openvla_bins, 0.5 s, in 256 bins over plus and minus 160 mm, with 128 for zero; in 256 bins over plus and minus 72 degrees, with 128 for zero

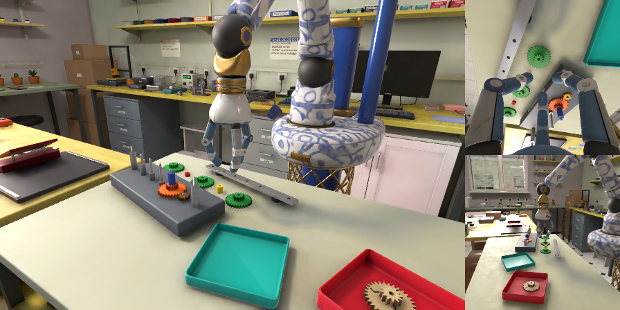R -5 14 591, -2 93 36, -70 24 -67, 37, tips 0 -26 146, 23 13 147, -23 14 147. Camera 327, 1 -93 -36

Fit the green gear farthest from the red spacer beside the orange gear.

140 164 144 128 128 128 65 128 128 128 128 128 128 128 128 128
